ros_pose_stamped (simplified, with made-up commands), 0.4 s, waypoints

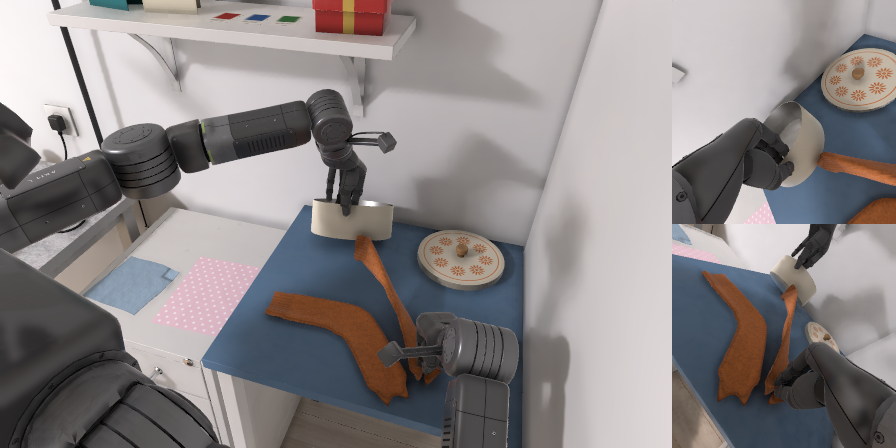R 452 -340 45, 8 6 -100, 82 57 10, 0, tips 14 40 125, 20 51 126, 5 50 126, -13 47 122, -27 49 110. L 646 -81 140, -24 -3 -97, -96 -11 24, 0, tips 16 -40 123, 21 -54 125, 4 -51 125, -12 -62 121, -28 -49 109. Base. Camera -32 -460 681, 69 41 -60, 52 -86 0
right_pose: {position: {x: 0.4524, y: -0.3400, z: 0.0450}, orientation: {x: 0.464, y: 0.885, z: 0.044, w: 0.022}}
right_gripper: {position: 0.0000}
right_thumb: {thumb_x: 0.0138, thumb_y: 0.0402, thumb_z: 0.1250}
right_index: {index_x: 0.0203, index_y: 0.0512, index_z: 0.1259}
right_middle: {middle_x: 0.0047, middle_y: 0.0500, middle_z: 0.1262}
right_ring: {ring_x: -0.0126, ring_y: 0.0466, ring_z: 0.1220}
right_little: {little_x: -0.0272, little_y: 0.0489, little_z: 0.1095}
left_pose: {position: {x: 0.6456, y: -0.0806, z: 0.1404}, orientation: {x: 0.741, y: -0.661, z: -0.081, w: 0.091}}
left_gripper: {position: 0.0000}
left_thumb: {thumb_x: 0.0163, thumb_y: -0.0400, thumb_z: 0.1232}
left_index: {index_x: 0.0208, index_y: -0.0536, index_z: 0.1251}
left_middle: {middle_x: 0.0039, middle_y: -0.0509, middle_z: 0.1254}
left_ring: {ring_x: -0.0119, ring_y: -0.0620, ring_z: 0.1205}
left_little: {little_x: -0.0281, little_y: -0.0493, little_z: 0.1091}
base: {forward: 0.0000, left: 0.0000, turn_left: 0.000}

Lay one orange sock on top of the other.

right_pose: {position: {x: 0.4522, y: -0.3400, z: 0.0449}, orientation: {x: 0.464, y: 0.885, z: 0.044, w: 0.022}}
right_thumb: {thumb_x: 0.0185, thumb_y: 0.0711, thumb_z: 0.1101}
right_index: {index_x: 0.0194, index_y: 0.0329, index_z: 0.1179}
right_middle: {middle_x: 0.0052, middle_y: 0.0406, middle_z: 0.1208}
right_ring: {ring_x: -0.0126, ring_y: 0.0466, ring_z: 0.1221}
right_little: {little_x: -0.0271, little_y: 0.0488, little_z: 0.1095}
left_pose: {position: {x: 0.6485, y: -0.0804, z: 0.1446}, orientation: {x: 0.741, y: -0.660, z: -0.084, w: 0.095}}
left_thumb: {thumb_x: 0.0164, thumb_y: -0.0558, thumb_z: 0.1164}
left_index: {index_x: 0.0200, index_y: -0.0426, index_z: 0.1205}
left_middle: {middle_x: 0.0049, middle_y: -0.0451, middle_z: 0.1228}
left_ring: {ring_x: -0.0118, ring_y: -0.0626, ring_z: 0.1204}
left_little: {little_x: -0.0280, little_y: -0.0493, little_z: 0.1091}
base: {forward: 0.0001, left: 0.0000, turn_left: 0.000}
